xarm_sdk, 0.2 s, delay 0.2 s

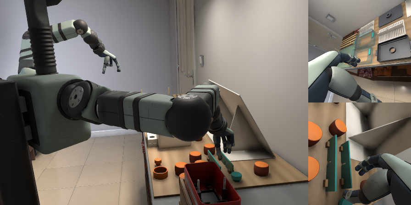R 442 -415 88, 0 -12 -99, 100 6 0, 44, tips 13 11 105, 20 68 105, 6 68 105, -8 34 55. L 498 260 351, 0 0 -100, -100 0 0, 81, tips 13 11 103, 20 -89 104, 6 -89 105, -8 -33 56. Base. Camera -257 -762 462, 70 67 -23, 68 -73 -6
right.set_servo_cartesian([441.8, -415.2, 88.3, -179.8, 7.1, 93.5])
right.set_gripper_position(466)
right.move_thumb(13.0, 11.2, 104.6)
right.move_index(20.1, 68.4, 105.3)
right.move_middle(5.6, 67.7, 105.3)
right.move_ring(-8.1, 33.8, 55.1)
left.set_servo_cartesian([497.9, 259.6, 351.0, 179.9, 0.0, -90.0])
left.set_gripper_position(850)
left.move_thumb(12.6, 10.6, 103.2)
left.move_index(19.7, -88.9, 104.3)
left.move_middle(5.5, -89.4, 105.3)
left.move_ring(-8.3, -33.3, 55.9)
base.move(0.0, 0.0, 0.0)

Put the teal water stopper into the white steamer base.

right.set_servo_cartesian([428.8, -470.1, 66.1, -179.5, 8.1, 88.5])
right.set_gripper_position(468)
right.move_thumb(13.5, 11.4, 104.5)
right.move_middle(5.6, 67.8, 105.4)
right.move_ring(-8.1, 33.8, 54.9)
left.set_servo_cartesian([497.8, 259.2, 351.2, 179.9, 0.0, -90.0])
left.move_thumb(12.6, 10.3, 103.3)
left.move_index(19.3, -89.0, 104.3)
left.move_middle(5.6, -89.5, 105.3)
left.move_ring(-8.2, -33.3, 56.3)
base.move(0.0, -0.1, 0.0)
